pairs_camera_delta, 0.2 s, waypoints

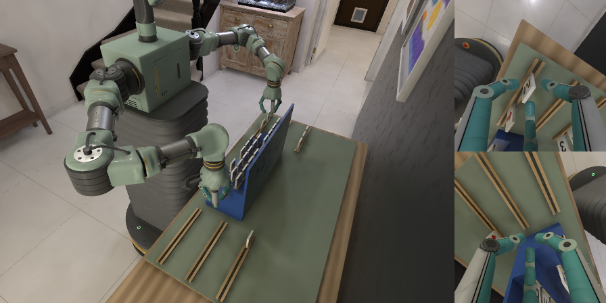R -36 150 812, 0 76 65, -3 -65 76, 19, tips 0 -18 146, 16 9 147, -15 8 146. L 223 -205 1345, 0 76 65, 86 -34 39, 42, tips 0 29 146, 25 -15 146, -25 -15 146. Base. Camera 804, 4 -74 -67

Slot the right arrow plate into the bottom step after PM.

R: position x=-1 y=+0 z=+0 rotation rx=-0.2 ry=-0.3 rz=-0.4 grip=+1 thumb thumb_x=+0 thumb_y=+1 thumb_z=-1 index index_x=+0 index_y=+0 index_z=+0 middle middle_x=+0 middle_y=+0 middle_z=+0 | L: position x=+0 y=+0 z=+0 rotation rx=-0.1 ry=-0.2 rz=-0.2 grip=-12 thumb thumb_x=+0 thumb_y=-7 thumb_z=+0 index index_x=-6 index_y=+3 index_z=+0 middle middle_x=+4 middle_y=+3 middle_z=+0 | base forward=+0 left=+0 turn_left=+0.0
